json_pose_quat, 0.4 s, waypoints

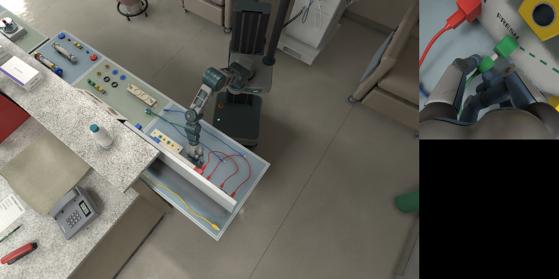R 726 -221 838, 51 8 -86, -34 -90 -28, 9, tips 0 -32 167, -17 0 125, 0 -4 144, 23 0 95. Base. Camera 1176 -28 2247, -40 -9 -91, -15 99 -3
{"arm": {"position": [0.726, -0.221, 0.838], "rotation": [0.097, -0.942, 0.206, -0.248], "gripper": 0.009, "thumb": [0.000, -0.032, 0.167], "index": [-0.017, 0.000, 0.125], "middle": [0.000, -0.004, 0.144], "ring": [0.023, 0.000, 0.095]}, "base": [0.000, 0.000, 0.000]}

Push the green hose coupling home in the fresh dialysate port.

{"arm": {"position": [0.732, -0.225, 0.838], "gripper": 0.000, "thumb": [0.000, -0.016, 0.162], "index": [-0.020, 0.000, 0.121], "middle": [0.000, -0.019, 0.131], "ring": [0.023, 0.000, 0.099]}}
